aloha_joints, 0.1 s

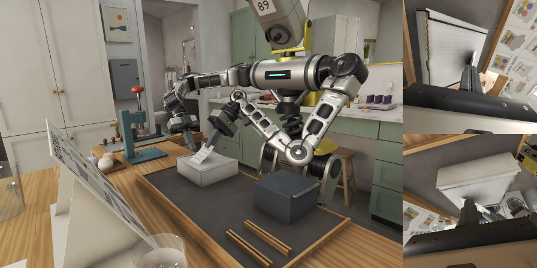R joints 84 55 -97 105 112 -51 -52, 437 -118 100, 3 62 -79, -100 0 -3, 0. L joints 30 -7 -63 113 -17 -111 -35, 399 -64 111, 70 -1 -71, 71 0 70, 0. Torso joints 446. Base. Camera 862 592 363, -53 -81 -25, -82 56 -6
[0.530, -0.122, -1.097, 1.964, -0.296, -1.933, -0.604, 0.00, 1.470, 0.952, -1.691, 1.826, 1.954, -0.893, -0.910, 0.00, 0.446, 0.000, 0.000, 0.000]

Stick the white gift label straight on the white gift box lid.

[0.502, -0.106, -1.122, 1.966, -0.312, -1.914, -0.581, 0.00, 1.470, 0.927, -1.692, 1.826, 1.939, -0.883, -0.881, 0.00, 0.446, 0.000, 0.000, 0.000]
